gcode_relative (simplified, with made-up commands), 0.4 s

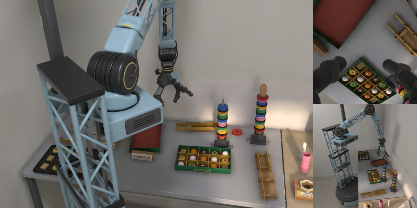R 515 368 1008, -2 0 -100, 100 1 -2, 62, tips 0 -44 176, 30 122 159, 0 42 178, -30 125 157. Base. Camera -409 -1048 2009, 44 74 -51, 84 -54 -6

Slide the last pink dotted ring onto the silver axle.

G91 G1 X-73.6 Y58.2 Z-19.4 A0.0 B0.3 C-2.3 S63.0
